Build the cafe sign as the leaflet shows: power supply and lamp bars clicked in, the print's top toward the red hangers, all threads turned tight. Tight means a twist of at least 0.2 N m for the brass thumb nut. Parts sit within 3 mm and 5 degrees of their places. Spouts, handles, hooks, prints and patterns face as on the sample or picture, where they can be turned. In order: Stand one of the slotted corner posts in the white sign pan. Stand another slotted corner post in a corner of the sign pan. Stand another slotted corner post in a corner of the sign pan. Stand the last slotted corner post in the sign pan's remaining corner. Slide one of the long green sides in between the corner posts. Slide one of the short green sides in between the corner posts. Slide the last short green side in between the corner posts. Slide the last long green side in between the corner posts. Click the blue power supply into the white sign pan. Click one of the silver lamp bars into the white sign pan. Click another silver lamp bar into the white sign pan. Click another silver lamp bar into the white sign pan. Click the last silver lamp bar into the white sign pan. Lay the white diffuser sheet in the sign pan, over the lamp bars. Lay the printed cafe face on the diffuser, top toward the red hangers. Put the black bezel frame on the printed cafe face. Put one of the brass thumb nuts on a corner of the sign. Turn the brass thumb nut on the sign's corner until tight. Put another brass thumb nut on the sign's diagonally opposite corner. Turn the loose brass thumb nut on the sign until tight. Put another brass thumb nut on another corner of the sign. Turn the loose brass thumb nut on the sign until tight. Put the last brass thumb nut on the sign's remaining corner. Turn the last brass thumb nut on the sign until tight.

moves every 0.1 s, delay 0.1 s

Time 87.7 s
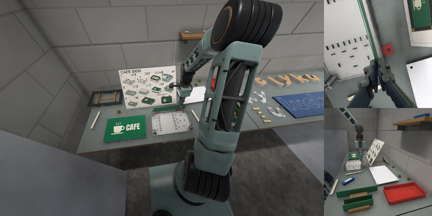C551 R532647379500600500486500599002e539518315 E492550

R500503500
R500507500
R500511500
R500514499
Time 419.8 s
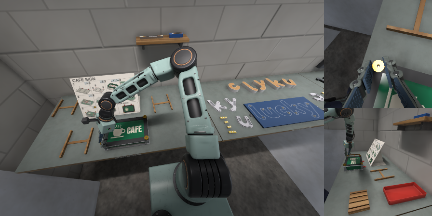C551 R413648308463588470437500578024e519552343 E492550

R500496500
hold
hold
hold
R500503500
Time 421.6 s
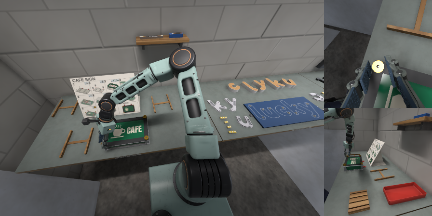C551 R413650308464588470437500578033e518552343 E492550

R500500500503500496500
R500501499507500492500
R500501500511500488500
R498501499512500486500
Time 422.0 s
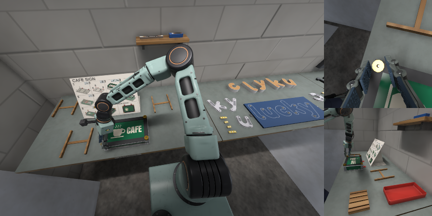C551 R413650308469592474437500578033e513548340 E492550

R498501499513500485500
R499500499512500485500e461489478
R499499499512500487500
R499500500509500490500
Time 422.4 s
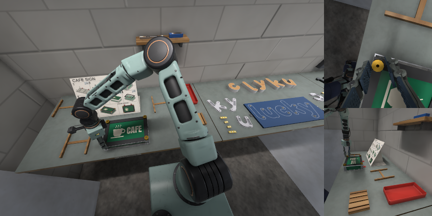C551 R413650307490599492437500577033e496540331 E492550

R499500500506496494500
R500500500502480498500
R501500500501462500500
R501500501500453500500e505515513
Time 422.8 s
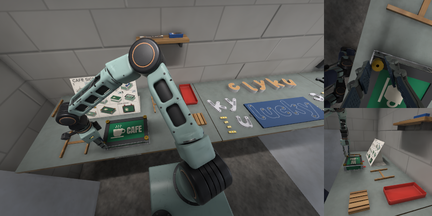C551 R412650307499600501428499569033e489540326 E492550

R500501499500452500500
R499501500500453500500
R500500500500451501500e504515511
R500500500500452501500
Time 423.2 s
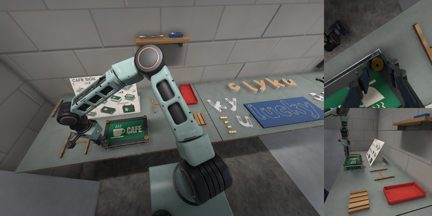C551 R412650307499600501400499505033e491546331 E492550

R501500500500452500500
R499500499500452500500e502515509
R499500500500452500500
R500500501500452500500e502515508
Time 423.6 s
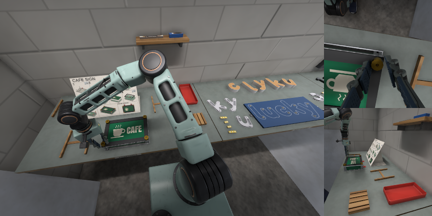C551 R412650307499600500421499438033e492552336 E492550

R500500500500451500500
R500500500500451501500
R500500500500456501500e502512506
R500500500500472500500
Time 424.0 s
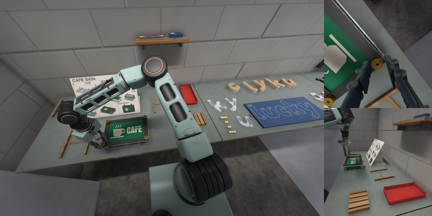C551 R412650307499600499482499402033e493557338 E492550

hold
R500500500
R500500500500500500466
R500500500
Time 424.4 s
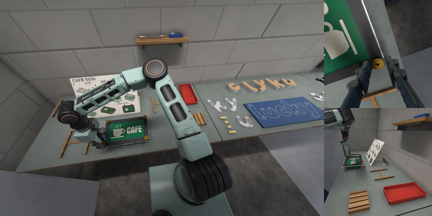C551 R412650307500600499507499400033e493560339 E492550

hold
hold
hold
hold
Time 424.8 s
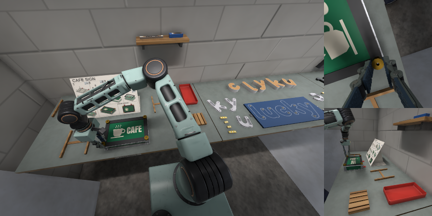C551 R412650307500600499507499400024e493560339 E492550

hold
hold
R500501500500504500500
R500501500500523500500
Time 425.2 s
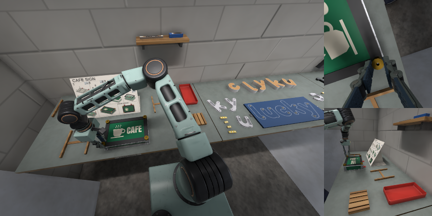C551 R412650307500600499507499400024e493560339 E492550

R500501500500544500500e500490496
R500501499500554500500
R500501499500555500500e498486493
R500501499500556499500
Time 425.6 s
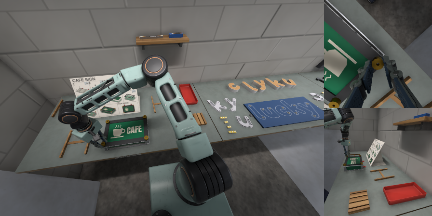C551 R412650307499600499454499411024e493556338 E492550

R500501499500557499500
R500501499500557500500e496485490
R499501498500556500500
R499501498500555500500
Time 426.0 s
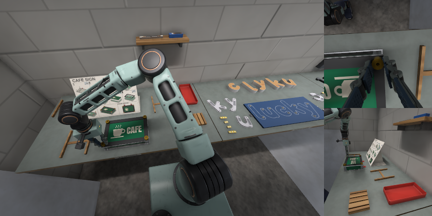C551 R413650308499600501403499475024e492549334 E492550

R499501498500555500500e495485488
R498501499499556500500
R498501499499556500500
R498501499500556500500
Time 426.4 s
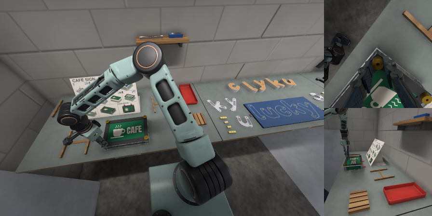C551 R413650308499600501416499554024e490542328 E492550

R498501499500556500500e493487485
R498501499500557500500
R498501500500556500500
R498501500500556500500
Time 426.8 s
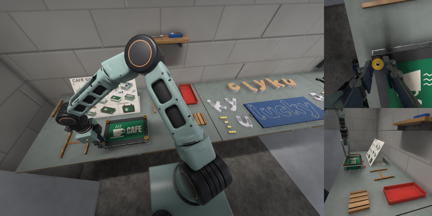C551 R413650307500600501484499599024e487536322 E492550

R498501500500556500500e493490485
R498501501500557500500
R498501501500556500500
R498501501501556500500
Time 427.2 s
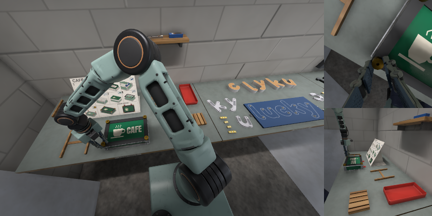C551 R413650307501600500563499578024e484531315 E492550

R499501501501556500500e494492484
R499501502501555500500
R500501502501556500500
R500501502501557500500
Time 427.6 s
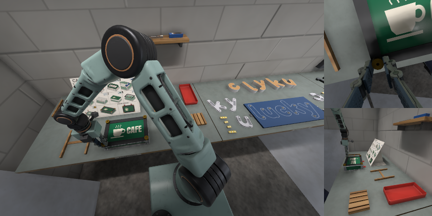C551 R412650307501600499600499507024e482527308 E492550

R500501502501556499500
R500501502501557499500e493495485
R501501502501552499500
R501501502500533499500
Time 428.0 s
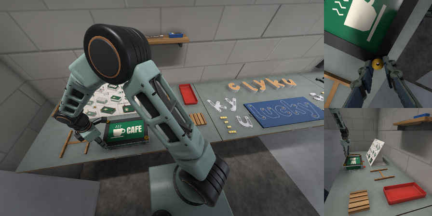C551 R412650307500600499571499430024e479524300 E492550

hold
hold
hold
R501501501500499500510
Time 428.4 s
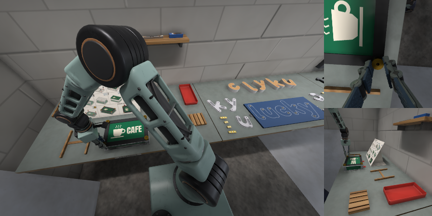C551 R412650307500600499548499412024e478523298 E492550

R501500501500495500509
R500500500500477500500
R499500499500458500500
R500500500500449500500
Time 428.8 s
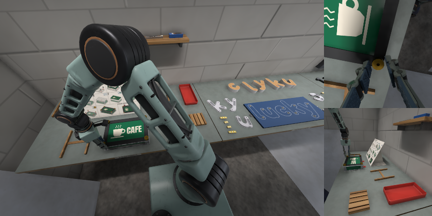C551 R412650307500600499566500425033e479523299 E492550

R500500500500448500500
R500500500500448500500e506508518
R500500500500448500500
R500500500500448500500
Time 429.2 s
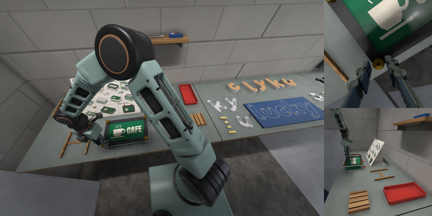C551 R412650307501600500600499494033e481526305 E492550

R499500500500448500500
R500500500500448500500e507510518
R500500500500449501500
R501500500500448500500
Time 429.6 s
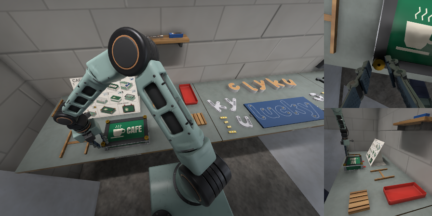C551 R412650307501600501576499565033e483529312 E492550

R500500500500447500500
R499501500500448500500
R500500500500449500500e506513517
R500500499500448500500
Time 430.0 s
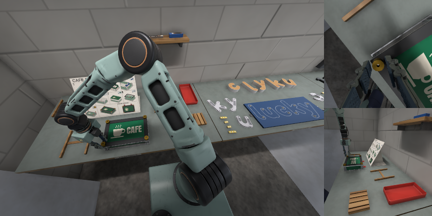C551 R412650307500600501508499600033e486533318 E492550

R500500500500448501500
R500500500500447501500
R500500500500448500500e506516516
R500501500500448500500
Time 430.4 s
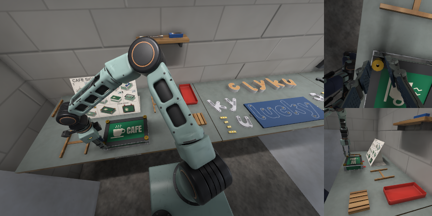C551 R412650307499600501435499576033e489539325 E492550

R500501500500448500500
R500500499501448501500e504515512
R500500500501448501500
R500500500500448500500
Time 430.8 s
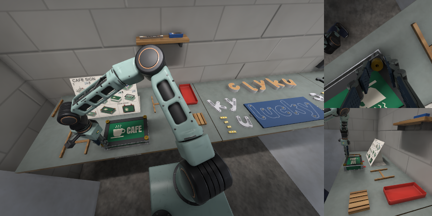C551 R412650307498600500400498509033e491546331 E492550

R499500500500448500500e503516510
R500500500500448500500
R501500500500447500500e502516509
R500500500501448501500
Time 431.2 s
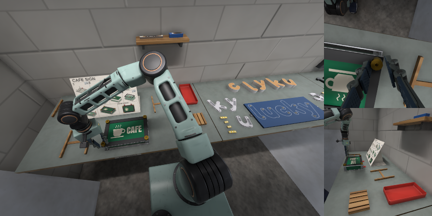C551 R412650307499600499423499436033e492552335 E492550

R499501500501451501500e502514507
R500500499500469500500
R500500500
hold
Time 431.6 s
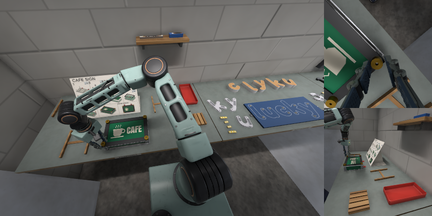C551 R412650307499600499469499405033e493557338 E492550

R500500500500500500467
hold
hold
hold
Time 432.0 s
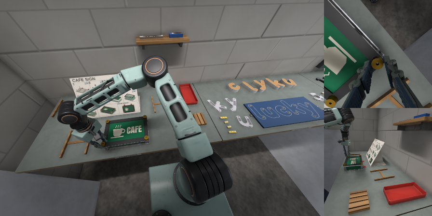C551 R412650307499600499469499405025e493557338 E492550

hold
hold
R500500498500504500500
R500500498500523500500
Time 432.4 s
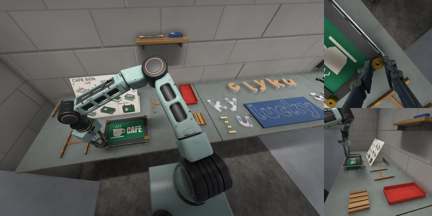C551 R412650307499600499469499405024e493557338 E492550

R500500498499544500500e499488495
R499500498499554500500
R499500498499556500500e497485491
R499500498499557500500
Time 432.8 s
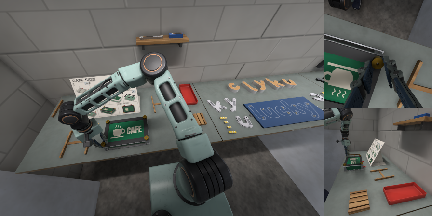C551 R412650308499600500419499442024e492553336 E492550

R499500497499557500500e496485490
R498500497499557500500
R498500497499556500500
R498500497499557500500e494486487
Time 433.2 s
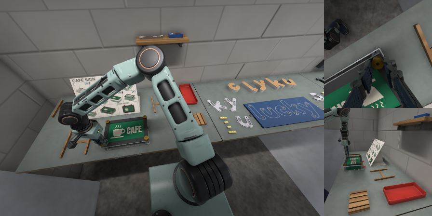C551 R413650308499600501402498521024e491546332 E492550

R497500498499557500500
R497500498499557500500
R497500498499558500500e492487485
R496500498499557500500
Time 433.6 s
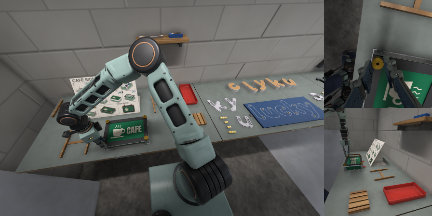C551 R413650308500600501451499587024e489539326 E492550

R496500499499557500500
R496500499500556500500
R497501500500557501500e494489485
R497501500500557501500
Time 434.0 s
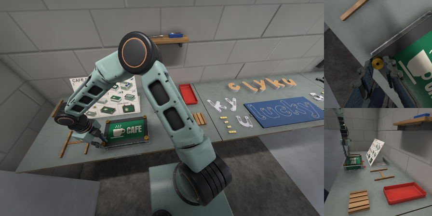C551 R413650307501600501532499595024e485534319 E492550

R497501500500556501500
R497501501500557500500
R497501501501557500500e493492484
R498501501501557500500
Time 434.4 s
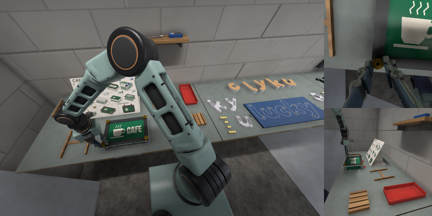C551 R413650307501600499592499540024e483529312 E492550

R498501501501557500500
R499501502501557500500
R499501502500558499500
R500501502500556499500e494495484
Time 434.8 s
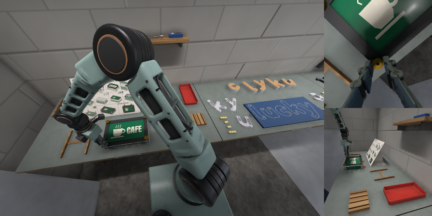C551 R412650307500600499591500459024e481525304 E492550

R500501501501553499510
R500501501501534499508
R500500500500514500500
hold
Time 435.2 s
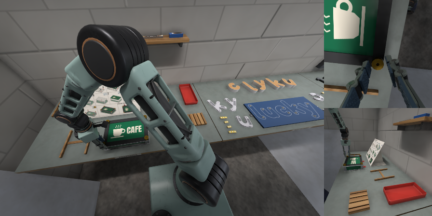C551 R412650307500600499550499414033e478523298 E492550

hold
hold
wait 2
R500500500500479500500
R500500500500457500500e504505515
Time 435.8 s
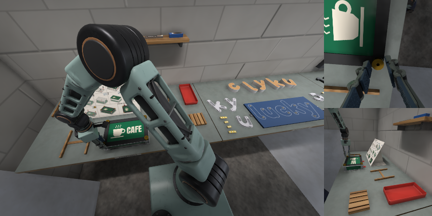C551 R412650307499600499549499413033e478523298 E492550

R500500501500448500500
R500501500500448500500
R499500499500449501500
R500500500500448500500e507508517
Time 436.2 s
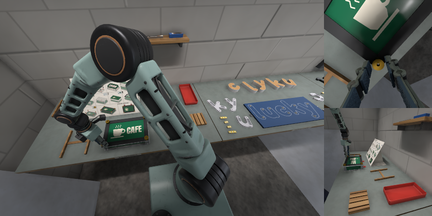C551 R412650307501600499594499465033e480525304 E492550

R500500501500448500500
R499500501500448501500
R500500499500448500500
R500500499500448500500e506510517
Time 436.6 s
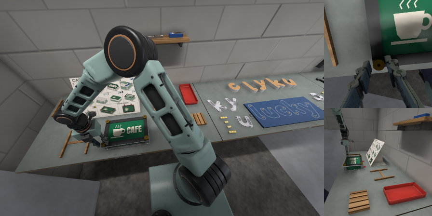C551 R412650307500600500591500541033e483528311 E492550

R500500500500448500500
R500500501500448501500
R500500499500448500500e506511517
R500500499500448500500
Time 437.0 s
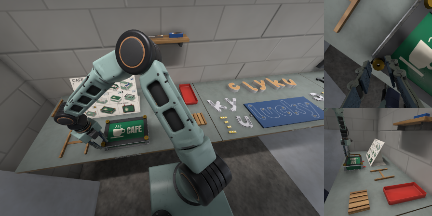C551 R412650307500600501537499593033e485532317 E492550

R500501501500449500500
R500501500500448501500e507514515
R500500500500448501500
R500500500501448500500
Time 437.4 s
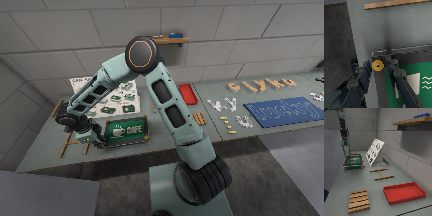C551 R412650307499600501461499592033e488538324 E492550

R500500499501448500500e504515514
R500500499500448500500
R500500501500448500500
R499500500500448501500
